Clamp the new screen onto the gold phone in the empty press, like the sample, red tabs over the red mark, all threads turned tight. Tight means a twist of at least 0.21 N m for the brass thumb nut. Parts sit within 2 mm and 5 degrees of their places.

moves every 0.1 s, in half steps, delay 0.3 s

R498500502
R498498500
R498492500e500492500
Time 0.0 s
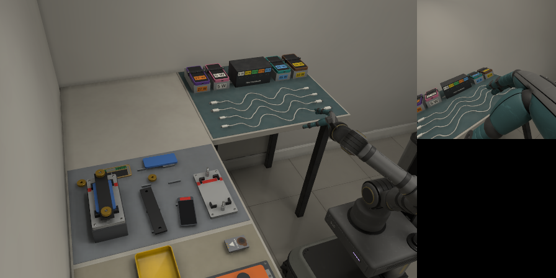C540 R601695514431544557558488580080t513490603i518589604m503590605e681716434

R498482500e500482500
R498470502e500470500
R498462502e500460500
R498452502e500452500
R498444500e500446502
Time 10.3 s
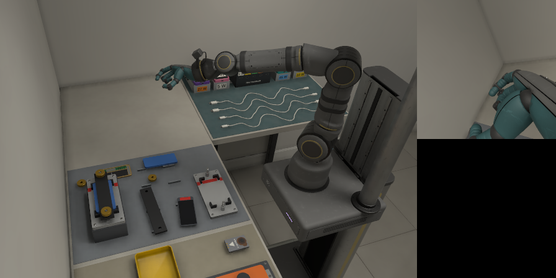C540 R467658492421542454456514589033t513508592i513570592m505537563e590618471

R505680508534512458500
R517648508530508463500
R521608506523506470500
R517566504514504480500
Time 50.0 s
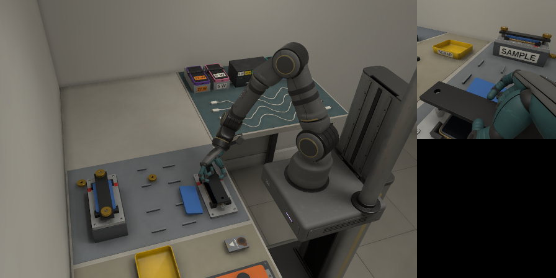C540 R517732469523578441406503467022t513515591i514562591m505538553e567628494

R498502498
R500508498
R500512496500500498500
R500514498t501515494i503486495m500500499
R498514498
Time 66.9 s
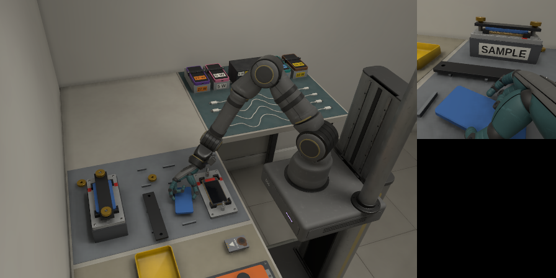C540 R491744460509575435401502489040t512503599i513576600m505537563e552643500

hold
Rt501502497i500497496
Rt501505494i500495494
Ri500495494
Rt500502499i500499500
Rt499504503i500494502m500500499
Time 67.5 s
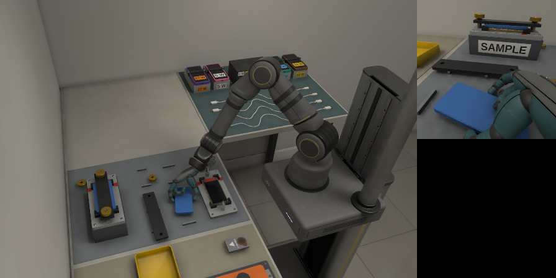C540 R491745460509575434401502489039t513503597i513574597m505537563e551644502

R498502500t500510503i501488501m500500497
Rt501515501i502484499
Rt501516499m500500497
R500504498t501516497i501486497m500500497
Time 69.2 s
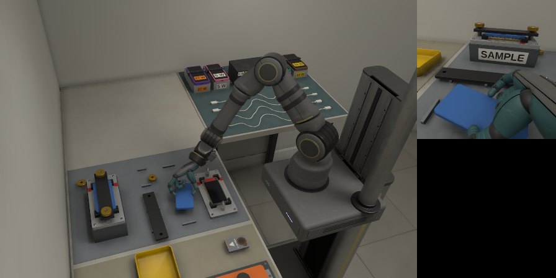C540 R491738460509575434401502489033t513508596i513570595m505537554e555638499

hold
R503492506500498500500
R512480515504494500500
R535476527508486499500
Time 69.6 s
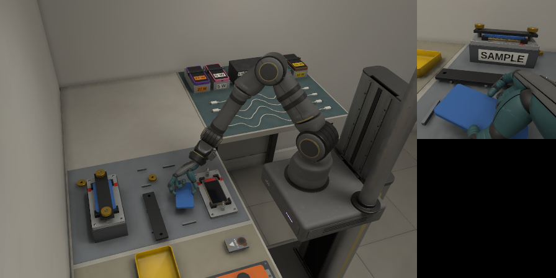C540 R491738460509575434401502489033t513508596i513570595m505537553e555638499

R570480535512480501500
R596490536514476501500
R608498533514476501500
R599504524512478501500
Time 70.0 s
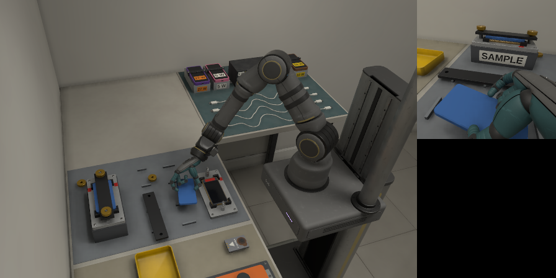C540 R496735463513577438402502483033t513508596i513570595m505537553e559634497

R580508518510482499500
R553508511506486499500
R527506505504492500500
hold
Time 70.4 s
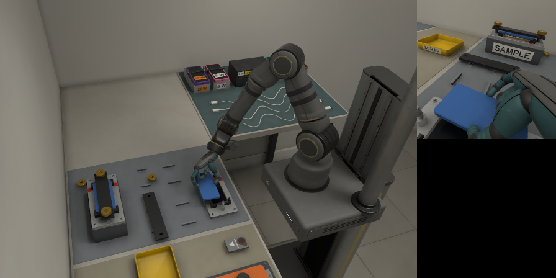C540 R514735469519582446404503471033t513508596i513570595m505537553e566629495

hold
hold
R498504500500500498500
R500512500502502498500
R500518500e495510515
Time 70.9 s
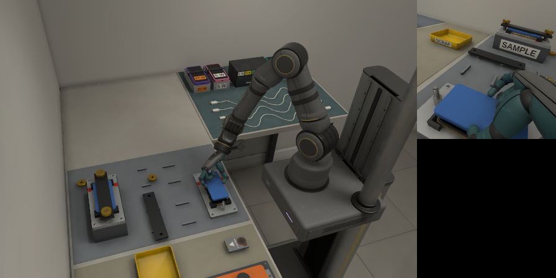C540 R517736469521583448406504467033t513508596i513570595m505537553e566629495

R500520500
R498518500
R498516500
hold
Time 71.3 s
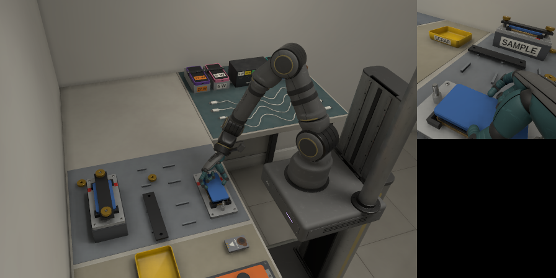C540 R517739469522583448405505468033t513508596i513570595m505537553e565630497

R500506500
hold
hold
Rt501511498i500490498
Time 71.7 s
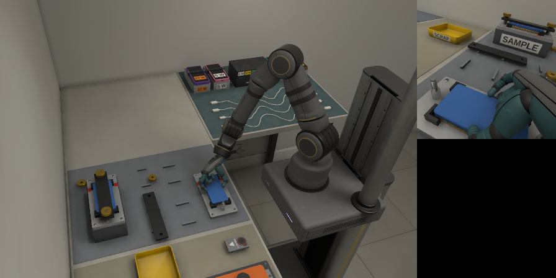C540 R517741469521583448405505468033t513508596i513569595m505537553e564632498

Rt500504500i500497500
R500500500t500499501i500500501
R498498500t500498502i500501502
Rt499498503i500502503
Rt500497504i500503504
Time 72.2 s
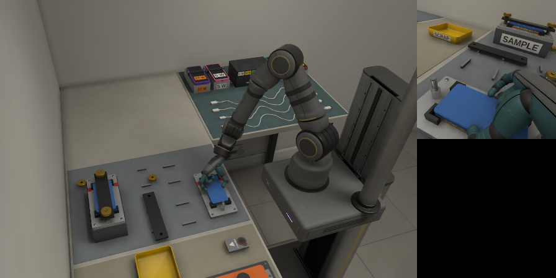C540 R517741469521583449405505468033t513508597i513570596m505537553e564632498

Rt500496505i500506507m500500501
Rt501494506i500508508m500499505
Rt501495504i500506505m500499506
Rt500497501i500503501m500499506
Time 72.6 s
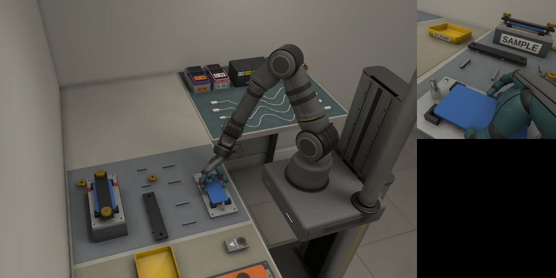C540 R517741469521583449405505468039t513504601i513574601m505537553e564631498

Rt499498500m500500505
R500498500
hold
R500496500
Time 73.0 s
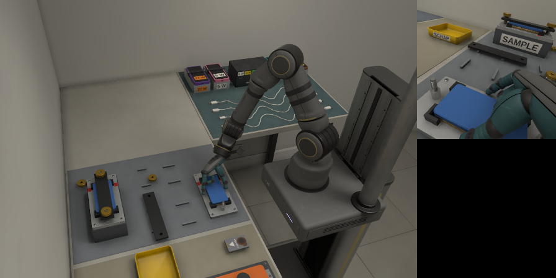C540 R517741469521583449405505468047t513499605i513581606m505536560e564631498

R500492498
R498480498
R489468495
R464466482498500500500
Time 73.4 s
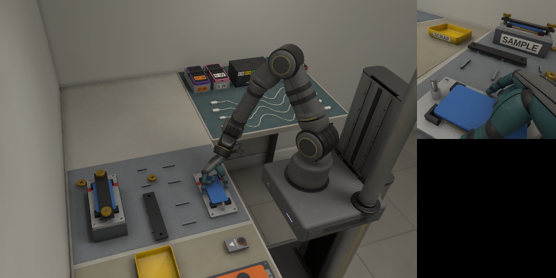C540 R517740469521583449405505468048t512498605i513581605m505536562e565631498

R434472464496500500500
R408480449494498503500
R394486442494498503500t500500499i499498498
R389492439494498503500t501504495i500492490
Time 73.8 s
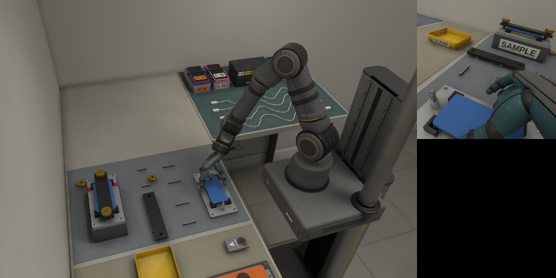C540 R513735467521583448405504468048t512498605i513581605m505536562e565629494

R387498437494500503500t501510489i500489486e439542496
R385502437494500505500t500511487i500491488e437548494
R387506437494500505500t500509490i500498494e435554491
R391512441t499502495i500498499e436558482
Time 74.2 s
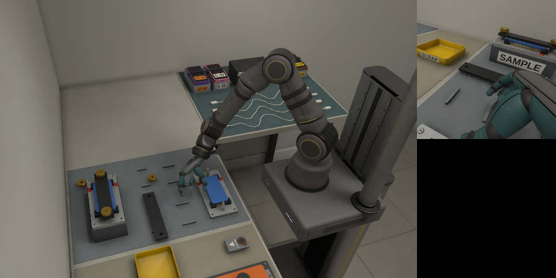C540 R494733457522581446406503466038t513503601i513572597m505536562e556634492

R404518447496500502500t499499500i500499500
R424524460496500502500t500501499
R447524473
R470518485
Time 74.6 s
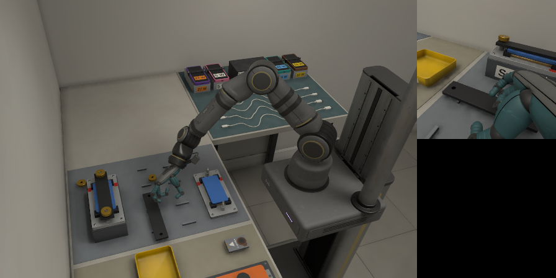C540 R476735446521580444406500466029t513510591i513568592m505536562e545644490

hold
hold
hold
hold
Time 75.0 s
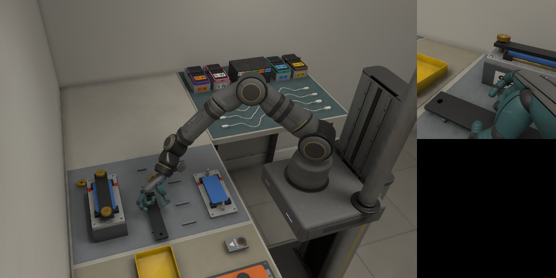C540 R469738442521579442406499465027t513512590i513568592m505536562e540650488

R500514500
R500526500
R500536500
R500534502
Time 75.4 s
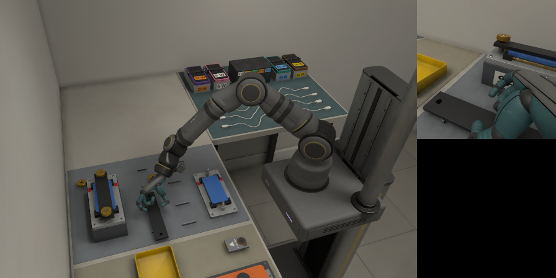C540 R469739442520579442406499466027t513512590i513568592m505536562e540650488

R500524502
hold
hold
hold
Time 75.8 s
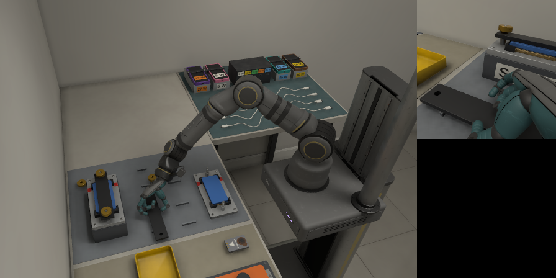C540 R469744442520579442406499466027t513512590i513568592m505536562e538654489

R500500500t500502500i500497500
Rt500504500i500495500
R500502500i501495500
Rt501504500i501495500
Ri501495500
Rt500499500i500498499
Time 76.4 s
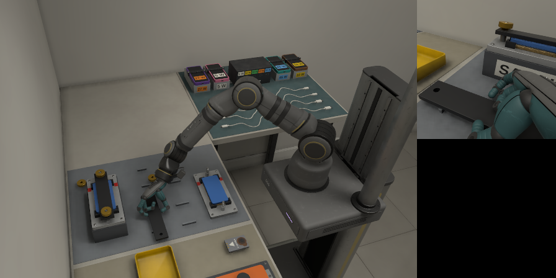C540 R469745442520579442406499466022t513515590i513564592m505536562e538654489

Rt500504499i501494498m500500498
Rt500510498i501490496m500500497
Rt500512497i502488496
Rt500508498i501492497m500500497
R500502500t499505498i501494498m500500497
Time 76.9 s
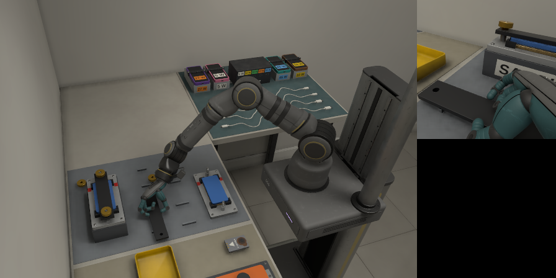C540 R469745442520579442406499466022t514514591i514562592m505536561e538654489

hold
Rm500500497
R498496500t499506498i501493497
R498488500t499508498i501491497m500500498
R500476500t500507498i501492497m500500498
R500468500t500505498i501494498m500501498
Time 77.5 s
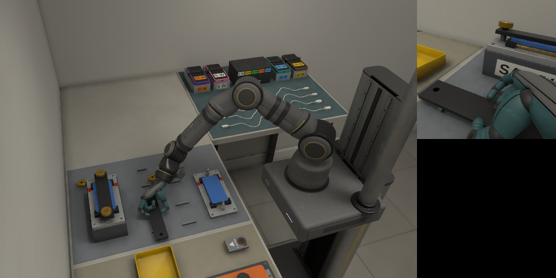C540 R469745442520579442406499466022t514515591i514562592m505536556e538654489

R500464500
R500468500i501493498
R500476500t500507498i501491497
R500488500498500500500t500508498i501490497
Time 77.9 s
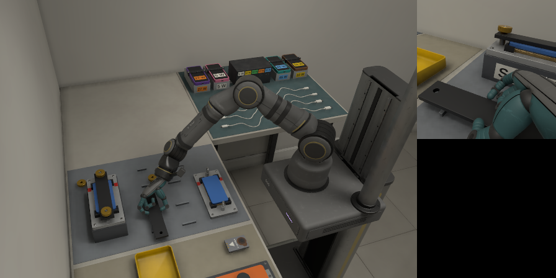C540 R469741442520579443406499466022t513515591i514562592m505537553e539651488

Rt500510497i501489496
Rt501512496i502487495
Rt501513496i503486494
R502496502
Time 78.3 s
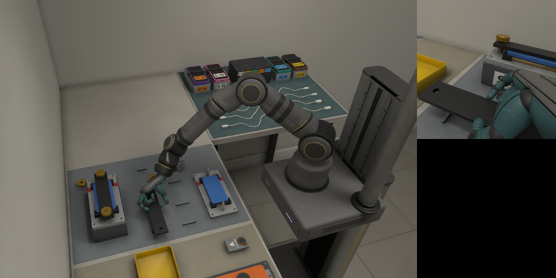C540 R469738442520579442406499466022t513515591i514562592m505537553e540650487

R511484505
R524472514e523470512
R547464527e540454518
R571464541500502500500e553444525
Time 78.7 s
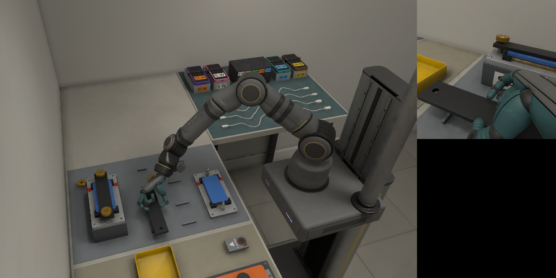C540 R469738442520579442406499466022t513515591i515562592m505537553e541649488

R590470551500502498500e563440524
R602476556e568442521
R607484560
R611488559500500498500
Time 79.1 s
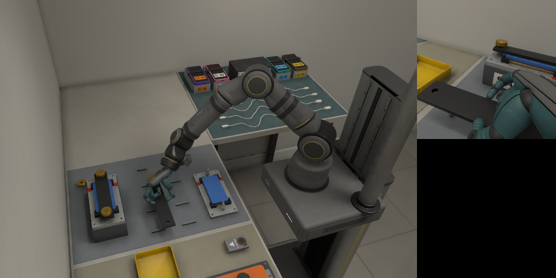C540 R477732447519579442406498467022t513515591i515562592m505537553e549640491

R611496561
R609500559
R600506556500500498500
R590510551
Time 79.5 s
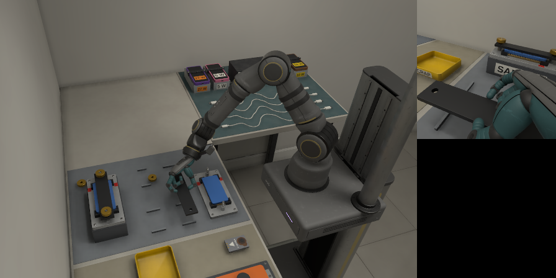C540 R495729457519579442405499468022t513515591i515562592m505537553e560632493

R568514539
R549516527
R526512515
hold
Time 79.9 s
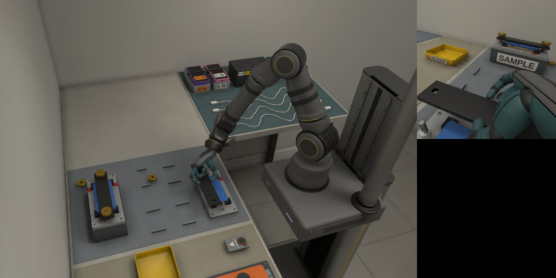C540 R512730467519579442405499468022t513515591i515562592m505537553e567628494

hold
hold
hold
R500502500502502498500
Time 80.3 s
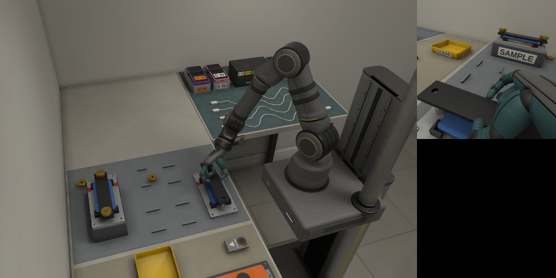C540 R517732470520579442405500468022t513515591i515562592m505537553e567629495

R500506498e503502506
R502510498502504496500t502513496i501487495
R500514500502504498500
R500514500
R498514500
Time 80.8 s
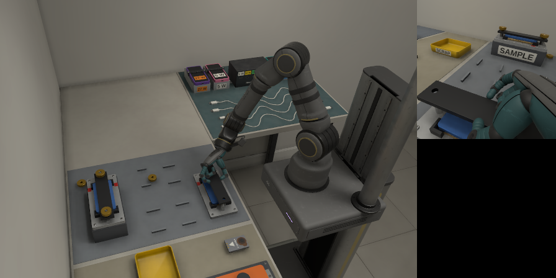C540 R517733469520579442405501469022t514515591i515562592m505537553e568629496

R498498500
hold
hold
hold
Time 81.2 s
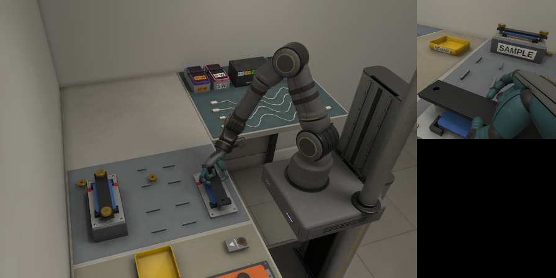C540 R517734470520579442405501470022t516515591i514562592m505537553e567629497

R500500500
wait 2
R498496500
hold
R498496500500492500500
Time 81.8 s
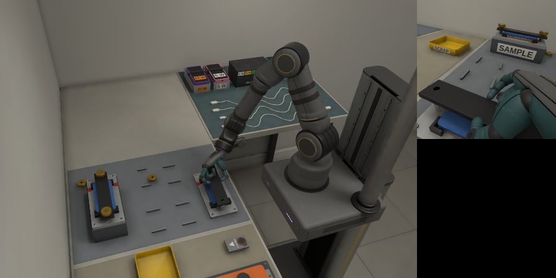C540 R518734469519579442405502470022t515515591i514562592m505537553e567629496

R498498500500486500500
R500502500
R500506500
R500510500t499513495
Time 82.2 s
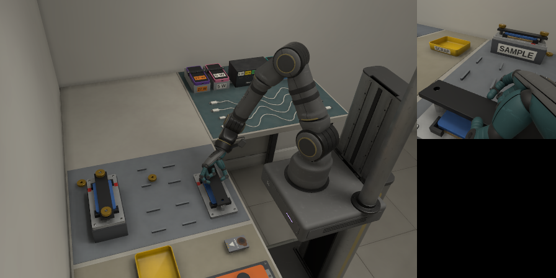C540 R517734470521579443406502467022t515515591i514562592m505537553e567629496

R498510500
R498510500
R498510500
R500510500
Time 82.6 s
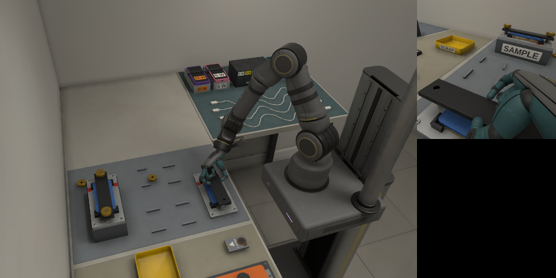C540 R518735470523579443407502464022t515515591i514562592m505537553e566630497

R500512500500502500500
R500512498
R500510498
R498510500
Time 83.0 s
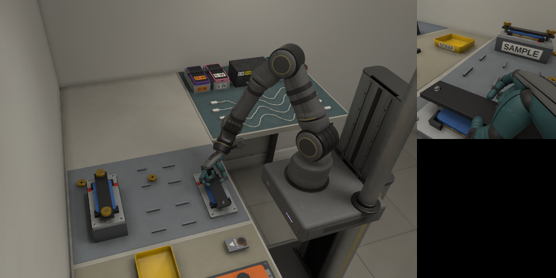C540 R518737470523579443406501465021t515516591i514563592m505537553e565631498

R498510500
R498510500
R500510500500502498500t498510496i502487495
Rt497505498i501492497
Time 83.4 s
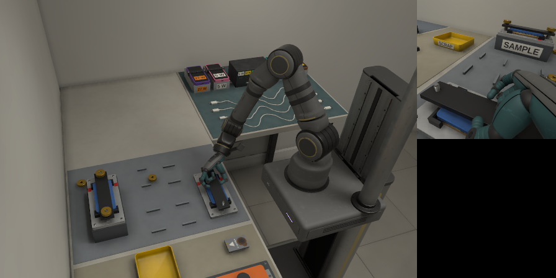C540 R518739470522579443406501465021t515516591i514563592m505537553e564633500

hold
R498500500500500500500t497506498i501491497
Rt498507497i501491497
Rt499508497i501491498
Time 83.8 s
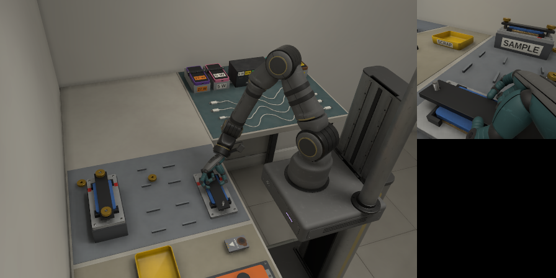C540 R518740469522579443406502466022t514515591i514563592m505537553e563633500

hold
hold
hold
Rt499506498i501494499
R500500500t500502500i500498500
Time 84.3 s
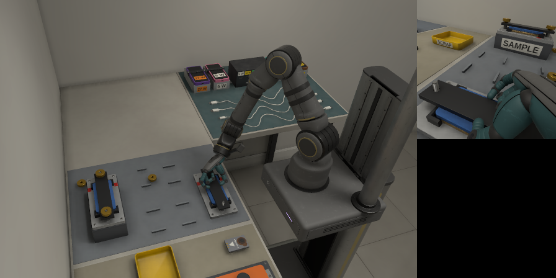C540 R518740470522579443406502466022t513515591i514562591m505537553e563633500

Rt500499500i500501500
Rt500498500i500502500
Rt500497500i500503500
Rt500497500i500503500
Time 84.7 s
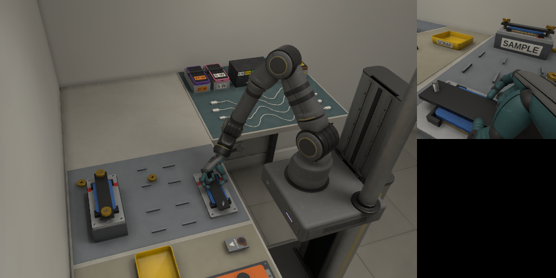C540 R518740470522579443406502466022t513515591i514562592m505537553e563633500

R498498498502500500500t500494501i499507501m500499504
Rm500500505
Rm500500505
R500500500t499499500m500500505
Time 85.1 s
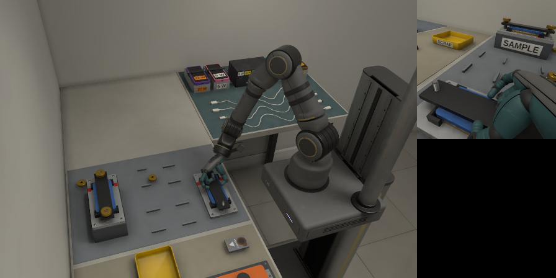C540 R518740470522579443406502466028t513511591i514566592m505537554e563633500

Rm500500504
R500498500m500500503
Rm500500502
R498496500
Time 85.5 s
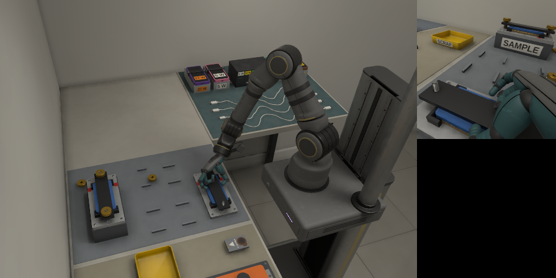C540 R518740470522580444406502466033t513508592i513571593m505537560e563633500

R500494500
R498482500
R500470500
R498460500
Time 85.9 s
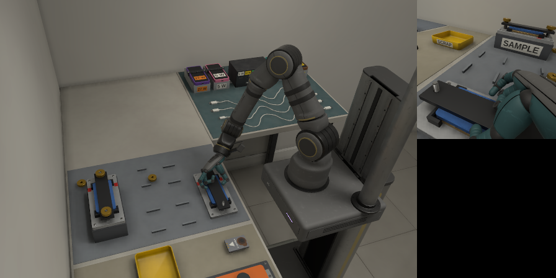C540 R517739470522580444406502466033t513508592i513571593m505537562e564632499

R500460500
R500470498
hold
hold
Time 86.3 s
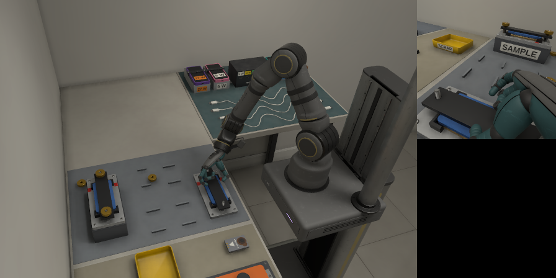C540 R517733470522580444406502466033t513508592i513571593m505537562e567629495

R498500500
hold
B499499500
B491496500
B478491500
B463485499
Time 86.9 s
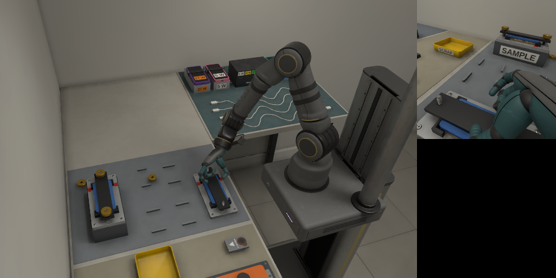C540 R518731469522580444406502466033t512508592i513571593m505537562e568628494

B451480499
B444476499
B442476499
B446477499
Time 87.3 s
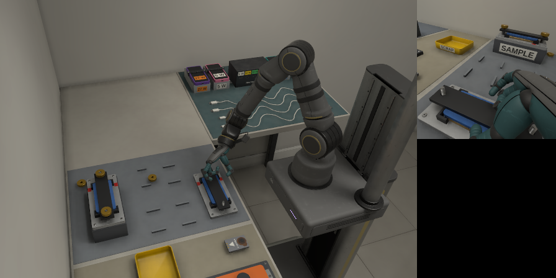C540 R525732476522580444406502466033t512508592i513571593m505537562e578628503

B455481499
B468486499
B483493499
hold
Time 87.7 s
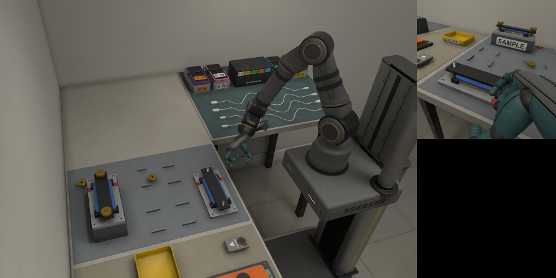C540 R545731495522579443406502466033t512508592i513571593m505537562e595628519

hold
hold
hold
hold
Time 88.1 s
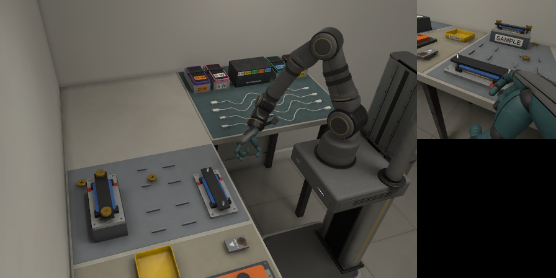C540 R548732498522579443406502467033t512508592i513571593m505537562e599628522

hold
hold
Rt500500501i500501502m500500501
Rt501496507i501506508m499501513
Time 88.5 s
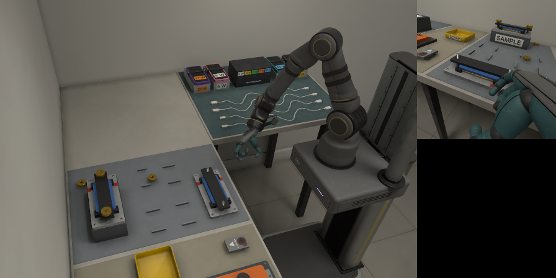C540 R548732497522580443406502467033t512508592i513571593m505537562e599628522

Rt503490511i503513511m499516533
Rt501485510i504515509m499537540
Rt500486505i505511504m501546528
Rt499492501i505504501m501536512
Rt499496499m501522501
